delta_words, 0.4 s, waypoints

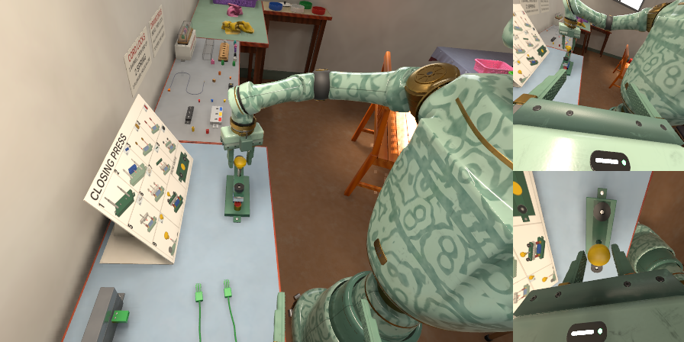R 7 579 629, 0 100 0, 94 0 34, 46. L 139 424 160, 10 18 98, 99 -10 -9, 110. Base. Camera 738, 7 70 72, 100 -10 0

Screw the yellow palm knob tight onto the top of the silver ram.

R right 0 ccw 52 L right 0 tipaway 0 B500500500
